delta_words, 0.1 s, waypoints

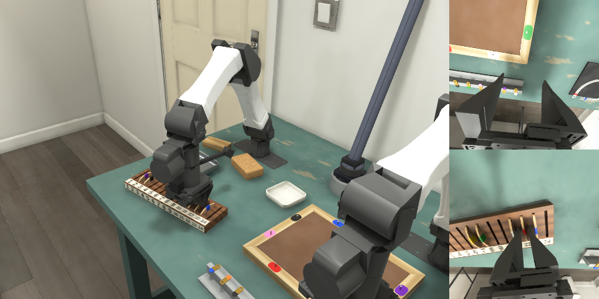R -58 610 771, 0 100 1, 79 0 -62, 16. L 223 540 401, 0 100 4, 58 3 -81, 75. Camera 649, 0 51 86, 100 0 0

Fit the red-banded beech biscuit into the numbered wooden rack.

R close 16
